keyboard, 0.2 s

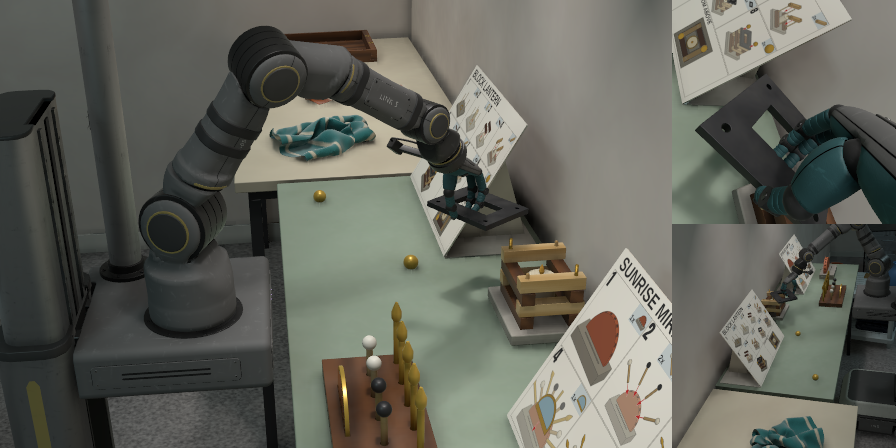R 197 661 1481, 0 100 0, 77 0 64, 28, tips 13 19 104, 18 59 105, 3 60 105. Base. Camera 836, -1 42 91, 100 3 0

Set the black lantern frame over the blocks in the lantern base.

> d44 f6 s35 e13 x15
